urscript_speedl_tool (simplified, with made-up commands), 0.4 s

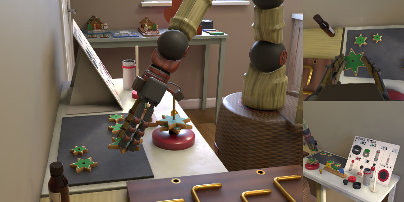R -70 411 852, -46 86 -21, -26 9 96, 67. Camera 512, 0 34 94, 100 0 0

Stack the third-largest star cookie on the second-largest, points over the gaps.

speedl(in_tool([-0.029, 0.083, -0.205, 0.10, -0.02, -0.20]), a=5)
rq_move(133)
